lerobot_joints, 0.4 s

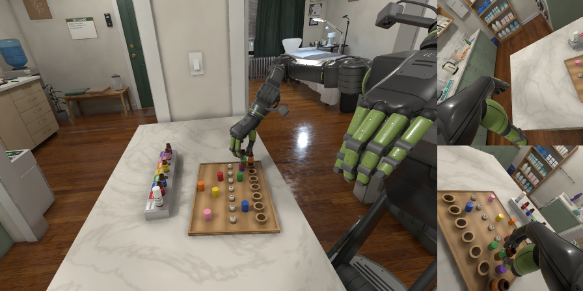R joints 81 86 -90 132 -127 56 -127, 406 -314 97, 4 0 -100, 100 8 4, 13, tips 16 32 124, 24 61 125, 7 60 125, -10 40 60, -21 39 54. L joints 113 41 -77 113 82 -97 71, 447 129 336, 0 0 -100, -100 0 0, 96, tips 15 12 123, 21 -106 124, 4 -106 125, -13 -107 122, -28 -104 102. Torso joints 453. Base. Camera 746 290 511, -33 -81 -48, -91 41 -6
{"right_j1.pos": 80.7, "right_j2.pos": 86.2, "right_j3.pos": -90.1, "right_j4.pos": 132.3, "right_j5.pos": -127.5, "right_j6.pos": 56.0, "right_j7.pos": -127.3, "right_grip.pos": 14, "right_thumb_x.pos": 15.7, "right_thumb_y.pos": 32.4, "right_thumb_z.pos": 123.7, "right_index_x.pos": 24.0, "right_index_y.pos": 61.0, "right_index_z.pos": 124.6, "right_middle_x.pos": 6.7, "right_middle_y.pos": 60.5, "right_middle_z.pos": 124.8, "right_ring_x.pos": -9.6, "right_ring_y.pos": 40.0, "right_ring_z.pos": 60.0, "right_little_x.pos": -21.0, "right_little_y.pos": 39.2, "right_little_z.pos": 54.4, "left_j1.pos": 113.0, "left_j2.pos": 40.9, "left_j3.pos": -77.1, "left_j4.pos": 113.1, "left_j5.pos": 81.8, "left_j6.pos": -97.5, "left_j7.pos": 70.6, "left_grip.pos": 100, "left_thumb_x.pos": 15.0, "left_thumb_y.pos": 12.0, "left_thumb_z.pos": 123.1, "left_index_x.pos": 21.1, "left_index_y.pos": -105.6, "left_index_z.pos": 124.2, "left_middle_x.pos": 4.0, "left_middle_y.pos": -106.2, "left_middle_z.pos": 125.3, "left_ring_x.pos": -12.5, "left_ring_y.pos": -106.9, "left_ring_z.pos": 121.5, "left_little_x.pos": -28.1, "left_little_y.pos": -104.4, "left_little_z.pos": 102.2, "t1.pos": 452.6, "forward.pos": 0.0, "left.pos": 0.0, "turn_left.pos": 0.0}

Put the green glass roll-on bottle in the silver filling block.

{"right_j1.pos": 87.9, "right_j2.pos": 75.1, "right_j3.pos": -91.3, "right_j4.pos": 113.9, "right_j5.pos": -121.6, "right_j6.pos": 59.1, "right_j7.pos": -129.1, "right_grip.pos": 0, "right_thumb_x.pos": 16.6, "right_thumb_y.pos": 46.3, "right_thumb_z.pos": 119.6, "right_index_x.pos": 22.7, "right_index_y.pos": 54.5, "right_index_z.pos": 122.6, "right_middle_x.pos": 6.3, "right_middle_y.pos": 52.8, "right_middle_z.pos": 121.7, "right_ring_x.pos": -9.6, "right_ring_y.pos": 41.0, "right_ring_z.pos": 57.0, "right_little_x.pos": -21.0, "right_little_y.pos": 40.2, "right_little_z.pos": 52.4, "left_j1.pos": 113.1, "left_j2.pos": 40.9, "left_j3.pos": -77.0, "left_j4.pos": 113.2, "left_j5.pos": 81.9, "left_j6.pos": -97.6, "left_j7.pos": 70.6, "left_grip.pos": 100, "left_thumb_x.pos": 15.0, "left_thumb_y.pos": 12.0, "left_thumb_z.pos": 123.1, "left_index_x.pos": 21.1, "left_index_y.pos": -105.6, "left_index_z.pos": 124.2, "left_middle_x.pos": 4.0, "left_middle_y.pos": -106.2, "left_middle_z.pos": 125.3, "left_ring_x.pos": -12.5, "left_ring_y.pos": -106.9, "left_ring_z.pos": 121.5, "left_little_x.pos": -28.1, "left_little_y.pos": -104.4, "left_little_z.pos": 102.2, "t1.pos": 452.3, "forward.pos": -0.1, "left.pos": -0.1, "turn_left.pos": 0.0}
